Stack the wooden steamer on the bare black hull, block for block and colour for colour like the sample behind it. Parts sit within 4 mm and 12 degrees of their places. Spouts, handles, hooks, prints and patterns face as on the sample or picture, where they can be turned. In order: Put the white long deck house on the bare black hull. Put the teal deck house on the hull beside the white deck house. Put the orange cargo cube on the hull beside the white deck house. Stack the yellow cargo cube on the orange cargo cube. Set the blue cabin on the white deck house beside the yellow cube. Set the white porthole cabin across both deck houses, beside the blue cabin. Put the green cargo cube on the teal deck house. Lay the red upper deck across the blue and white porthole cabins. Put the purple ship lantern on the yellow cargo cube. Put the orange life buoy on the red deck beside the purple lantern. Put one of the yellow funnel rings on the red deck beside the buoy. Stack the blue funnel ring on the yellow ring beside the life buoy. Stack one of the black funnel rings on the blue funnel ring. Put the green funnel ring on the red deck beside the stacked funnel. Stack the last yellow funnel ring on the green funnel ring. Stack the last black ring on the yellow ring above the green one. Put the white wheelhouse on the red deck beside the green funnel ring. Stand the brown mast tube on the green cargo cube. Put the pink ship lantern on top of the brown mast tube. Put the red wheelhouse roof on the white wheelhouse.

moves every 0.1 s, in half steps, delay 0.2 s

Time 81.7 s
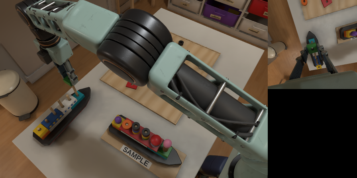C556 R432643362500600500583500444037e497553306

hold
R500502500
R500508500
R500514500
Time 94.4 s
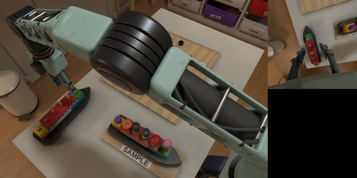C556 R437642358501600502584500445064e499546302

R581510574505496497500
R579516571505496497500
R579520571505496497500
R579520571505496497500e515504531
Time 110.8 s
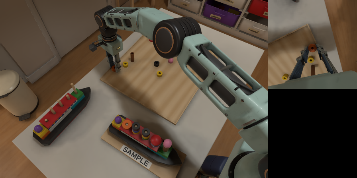C556 R470680408500600500429500570034e523581344

R499472498
R492456490
R483444477
R465438456498498500500
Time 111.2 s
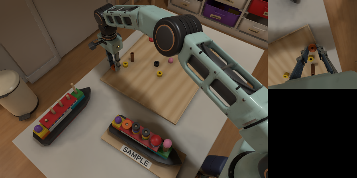C556 R469676407500600500429500570034e523575344

R453440439498496500500
R447442431500496498500
R447446431500494500500
R449448432498494500500
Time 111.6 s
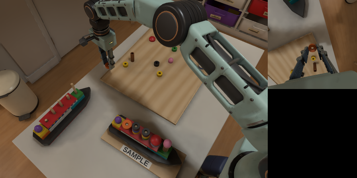C556 R460661395500600501427500568034e520562338

R447448429498496500500
R445448429500494500500
R447450431500494500500
R444456428498496500500
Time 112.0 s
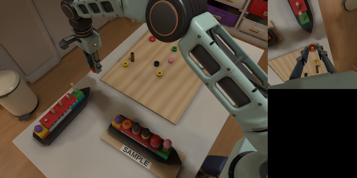C556 R449651381500600500425500566034e516553330

R441466424498494500500
R439480421500494500500
R437490421500496500500
R438502419500494500500
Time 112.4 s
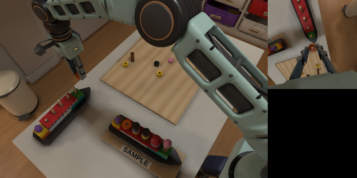C556 R437642365500600500422500562034e510550322

R438512419
R438516419500496502500
R439520421500494502500
R444522428
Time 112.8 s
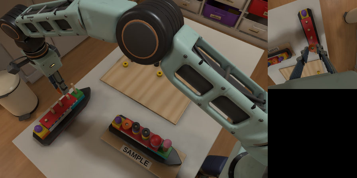C556 R423643347500600500420500560034e501554313

R453524441500498500500
R464534454
R477542469500498502500
R488540483
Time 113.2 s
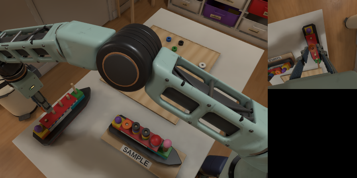C556 R412648332500600500418500557034e493562306

R495528495
R499516498
hold
R500500500
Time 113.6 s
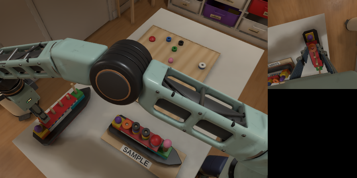C556 R409655329500600500418500557034e492565305

hold
hold
R500508500
R500514500
R500518500
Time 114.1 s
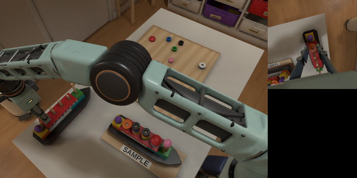C556 R409656329499600500418500557034e492566305

R500516500
R500516500
R500514500
R500508500
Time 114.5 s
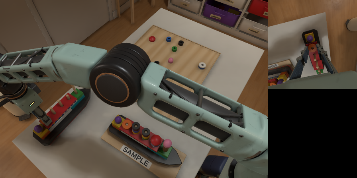C556 R409660329500600500418500557034e491568305

hold
hold
R500502500500500498514
hold
R500500500500500500500
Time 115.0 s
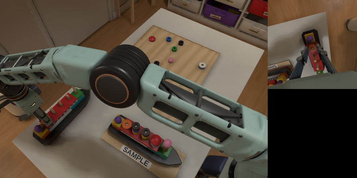C556 R409661329500600500418500557037e491569305

hold
R500492500
R500482500
R501466502
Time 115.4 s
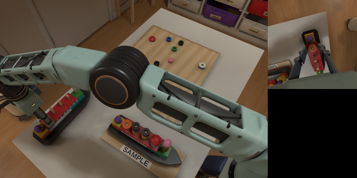C556 R409661329500600500418500557048e491568305

R503450505
R511448513
R526458529
R542470547500502500500
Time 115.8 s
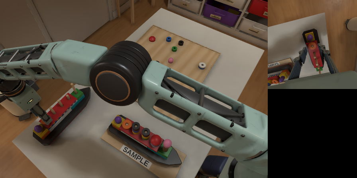C556 R410651330500600500418500557048e493563306

R556474563500504500500
R565476572498506500500
R566478576498506500500
R564484576500504500500
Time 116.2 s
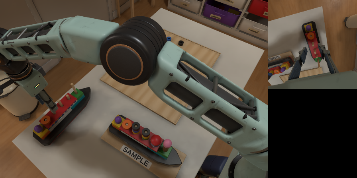C556 R420646341500600500419499559048e501552313

R566490576500504498500
R569496579500504498500
R567506578500506500500
R568516576500506500500
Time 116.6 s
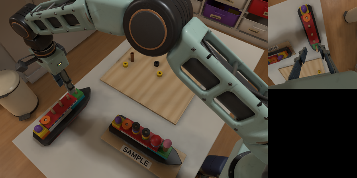C556 R436643360500600500421500562048e511547321

R566522574500504498500e535508542
R564528574500504498500
R564532576500506500500
R564534576500506500500
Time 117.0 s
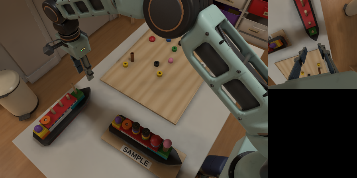C556 R449646375500600500423500564048e519548330

R563534571500504500500
R564534574500504500500
R564534574502506500500
R561534571502506500500
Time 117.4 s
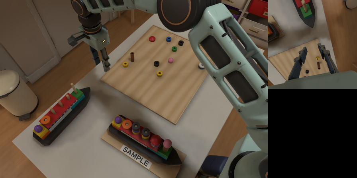C556 R463654391500600499426500567048e525554338

R561536571
R556542565500502500500
R545550550
R527546531
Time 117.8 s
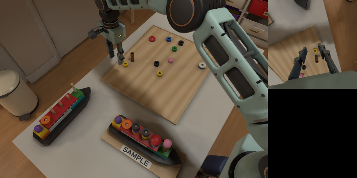C556 R479663409500600499428500570048e531564345

R513536515
R505522505
R500510502
hold
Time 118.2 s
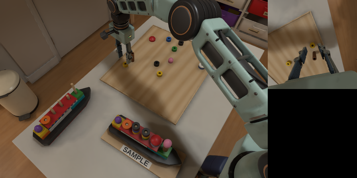C556 R483671413500600499428500570048e532571347

hold
hold
hold
R500510498500500500496
R500522498
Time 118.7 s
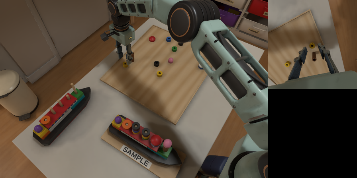C556 R482672414500600500428500570048e531571347

R500532500
R500532502
R500528500
R500520500
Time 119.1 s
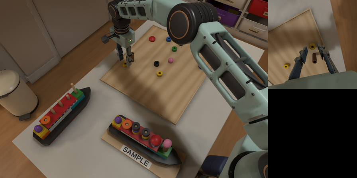C556 R482678413500600500428500570044e531575348

R500512498
R500504500
hold
hold
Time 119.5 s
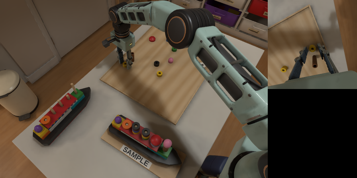C556 R482680413500600500428500570044e531577348

R500500500500500500470
hold
hold
hold
hold
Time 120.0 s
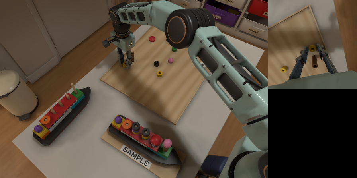C556 R482680413500600500428500570027e531577348

hold
R500498500
R500486500
R499470498
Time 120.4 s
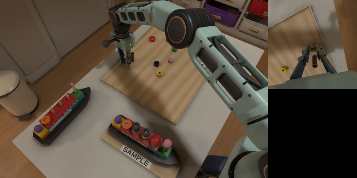C556 R482680413500600500428500570026e531577348

R487452485
R473442469
R455440450500498498500
R440446434500496498500
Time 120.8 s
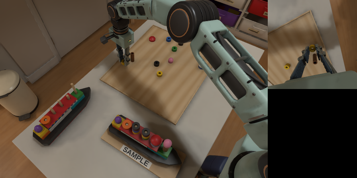C556 R480671410500600500428500570026e530568346

R434452426498494500500
R432452424498494500500
R436454426498494500500
R434452426500494500500
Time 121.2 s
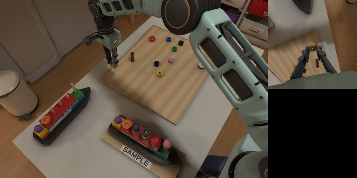C556 R466659395500600500426500567026e524556338

R436454426500494500500
R434452426498494501500
R436456426498494500500
R437458431500494500500
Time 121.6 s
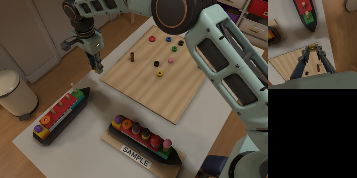C556 R452649378500600500423500564026e518549330

R444470437500496500500
R448482442500496500500
R442494436500496502500
R432500425500494500500
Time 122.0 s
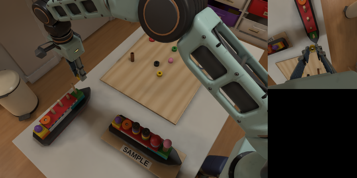C556 R439642364500600500420500561026e512547323

R429504421500494500500
R429510421500496500500
R434514426500496502500
R445518439
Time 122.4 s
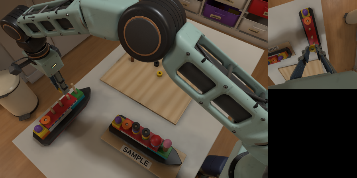C556 R424643346501600500418500558026e502552314

R464522460
R482524481
R495516495
hold
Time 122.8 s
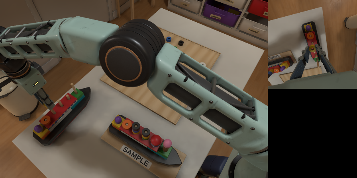C556 R415648337500600500418500557026e497558310

hold
hold
R500506502
R500514502
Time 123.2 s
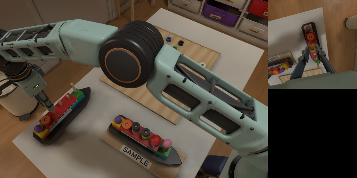C556 R415648337500600500418500557026e497558310

R500516502
R500518500
R500524500
R500532500
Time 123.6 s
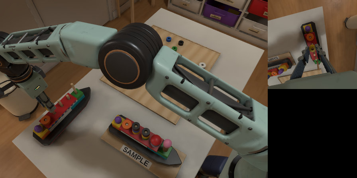C556 R415651337500600500418500557026e496560310

R500536500
R500538498
R500532498
R500520500500500500500
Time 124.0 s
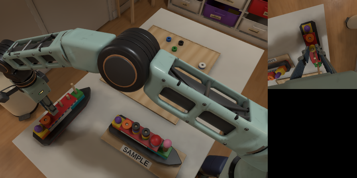C556 R415659337500600500418500557026e495564310

R500508500
hold
R500502500
hold
R500502500500500500518
hold
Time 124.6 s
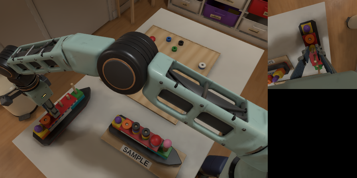C556 R415661337500600500418500557026e495565311

hold
hold
R500496500
R500486500
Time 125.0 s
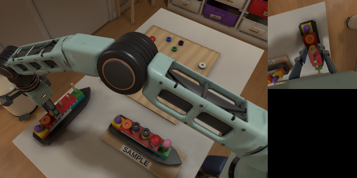C556 R415662337500600500418500557044e495565311

R500472500
R500452500
R501436502
R510434511500502500500
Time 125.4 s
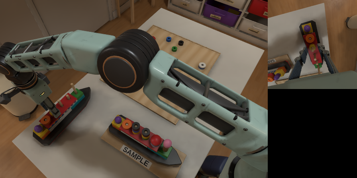C556 R415656337500600500418500557044e496562310

R523446522498504500500
R545464542498510500500
R562478559498518501500
R570488565498526501500
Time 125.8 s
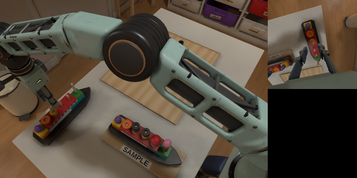C556 R422643344499600500421500561044e501553312

R570494565497532503500
R566498559495536503500
R564498559495536503500
R562502557497536503500
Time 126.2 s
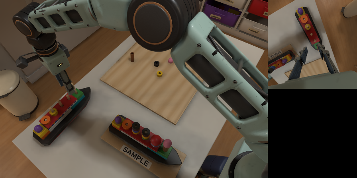C556 R437642358496600497439500579044e512544320

R560506556499536504500
R558510556500534502500
R560512556497536503500
R560512556497536503500
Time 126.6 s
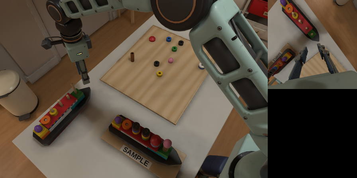C556 R449643369493600498459499591044e520540324

R560512556499536504500
R560514556499536504500
R560512556501536504500
R562512559501536504500
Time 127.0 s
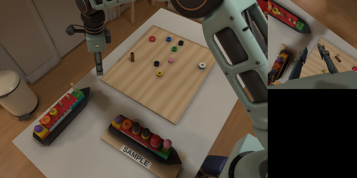C556 R462646381489599498486500599044e528538329

R562512557501536504500
R562514557501536504500
R560512556501534504500
R560514556501534504500
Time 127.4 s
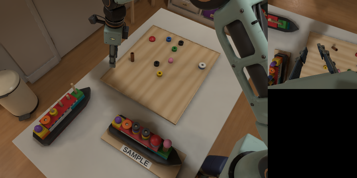C556 R478649396485599503517500598044e534537333

R560514556501536504500
R558512556503536505500
R562512559503536503500
R562514559503536503500
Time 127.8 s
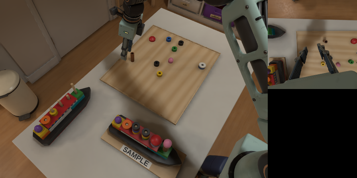C556 R489652407483598507540500592044e540539337

R562514559503536505500
R562512557503536505500
R560512556503536503500
R560514556503536503500
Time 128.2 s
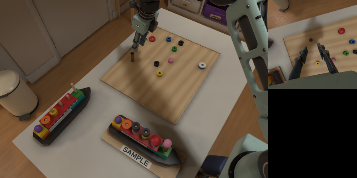C556 R503655420483598514564501577044e544542341

R562514559505536503500
R560514556506536501500
R562514559504536501500
R563514561506536501500
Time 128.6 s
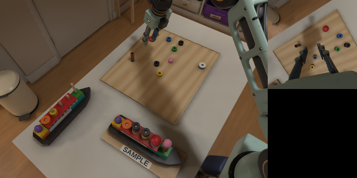C556 R517658432486597521582500557044e547547344

R570514565506536501500
R570516565504530501500
R570522565504522501500
R564532557504514501500
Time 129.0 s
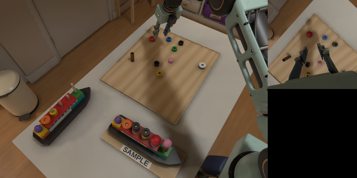C556 R531661446490596526594500534044e551556350

R547538545502508500500
R528538528
R511532513
R501516504
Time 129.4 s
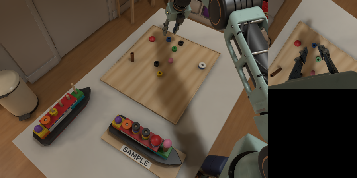C556 R542669457492596527596500527044e556570355

R500504500
hold
hold
R500510502
